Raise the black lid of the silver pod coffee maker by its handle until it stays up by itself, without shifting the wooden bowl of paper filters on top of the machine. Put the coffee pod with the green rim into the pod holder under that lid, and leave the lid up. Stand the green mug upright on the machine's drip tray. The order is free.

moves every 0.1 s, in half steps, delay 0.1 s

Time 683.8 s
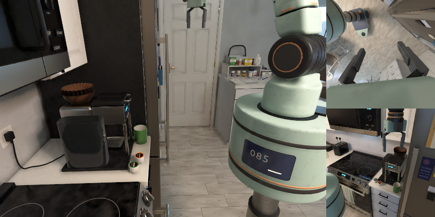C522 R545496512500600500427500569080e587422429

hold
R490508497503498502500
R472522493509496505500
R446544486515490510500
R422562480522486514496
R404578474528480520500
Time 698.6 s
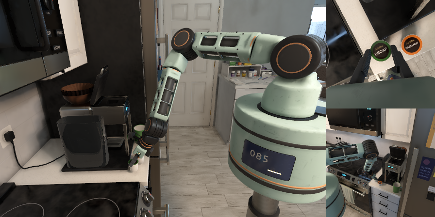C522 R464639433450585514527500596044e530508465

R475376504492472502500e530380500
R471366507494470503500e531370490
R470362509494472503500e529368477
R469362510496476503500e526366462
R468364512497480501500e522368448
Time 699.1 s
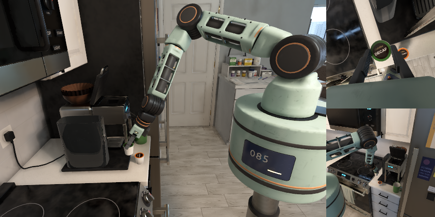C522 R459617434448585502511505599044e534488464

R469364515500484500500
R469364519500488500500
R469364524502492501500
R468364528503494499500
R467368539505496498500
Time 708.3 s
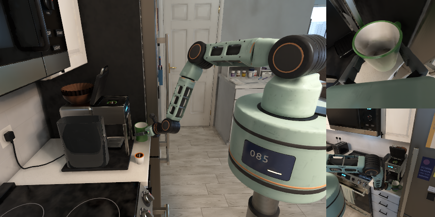C522 R467636498426542552558500582077e549526481

R512478449500454500500
R509482450499454502500
R506486453499454502500
R503490454500454500500
R499492456502454501500
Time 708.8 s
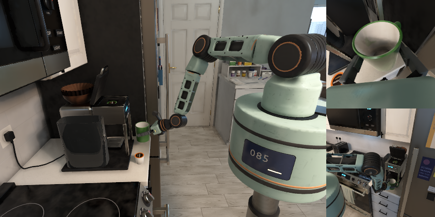C522 R469631488414542527530500595077e555519485

R496494459502454501500
R492496461500454500500
R492496466500458500500
R492496473500464500500e509500505
R496498479500474500500
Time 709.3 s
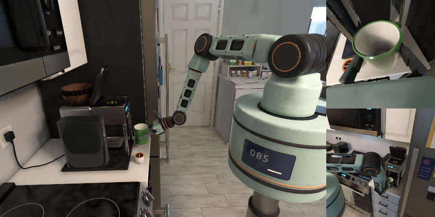C522 R468631480409542499499500600077e557517486

R495498488500484500500
hold
hold
hold
R502498501501500503500
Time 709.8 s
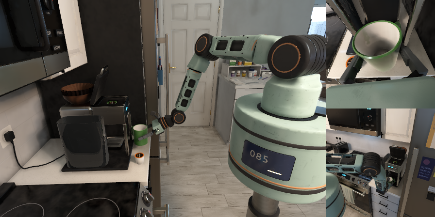C522 R467631478410543491490500599077e558518487

hold
hold
hold
R480498498
R460498498500502500500
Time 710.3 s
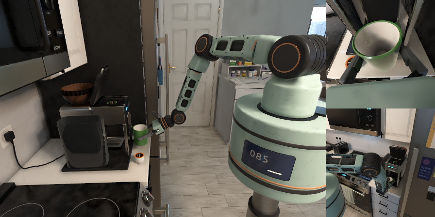C522 R467631478410542491490500599077e558518487

R438498500500506500500
R428498501500510500500
R423498503500512500500
R423498503500516500500
R422498505499520502500
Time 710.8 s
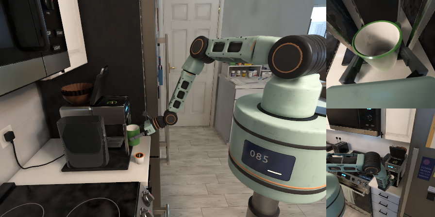C522 R455631478410542495495500600077e552520483

R423498507499522502500
R422498512499524502500
R423498515500526500500
R423498519500526500500
R427498521500526500500e451518457
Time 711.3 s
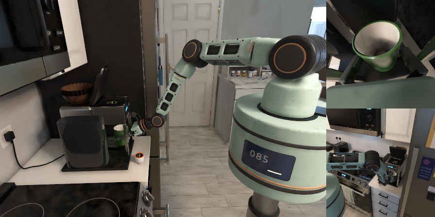C522 R439631481410542509510500599077e542524476

R438500521502524501500e461520462
R452502517502520501500
R471508511
R484512507
hold
